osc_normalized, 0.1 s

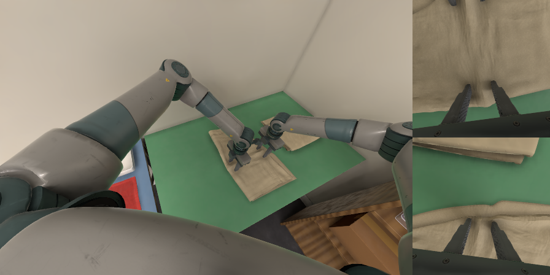R 606 -197 16, 0 0 -100, -77 -64 0, 48. L 482 -48 17, 0 0 -100, -77 -64 0, 48. Base. Head 14 54. Camera 125 17 741, 56 14 -82, 25 -97 0

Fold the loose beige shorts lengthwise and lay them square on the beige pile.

[-0.002, -0.001, 0.003, 0.000, 0.000, 0.000, 0.25, 0.000, 0.000, 0.000, 0.000, 0.000, 0.000, 0.26, 0.000, 0.000, 0.000, 0.000, 0.000]
